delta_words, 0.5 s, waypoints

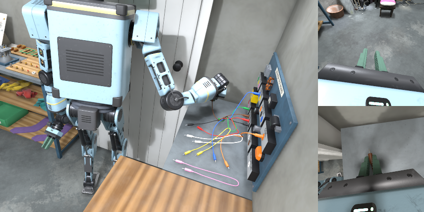R 416 724 1154, 11 86 50, 98 -1 -20, 10. L -606 1094 994, -33 55 -77, -84 20 50, 22. Base. Camera 1598, 6 58 82, 99 -11 0

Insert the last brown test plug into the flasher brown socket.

R left 40 up 88 near 101 cw 32 close 10 L right 0
